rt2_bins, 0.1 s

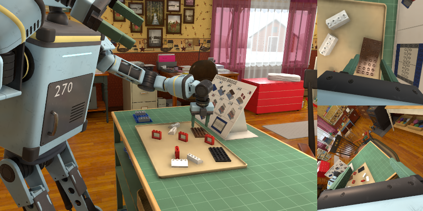R 457 -255 511, 74 40 -54, 20 -90 -39, 110. L 500 485 54, -10 23 -97, 93 38 0, 61. Base. Camera 692 -797 501, -30 92 -26, 95 31 0

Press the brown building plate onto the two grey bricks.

0 128 128 128 128 128 128 0 126 130 123 128 128 127 205 128 128 128
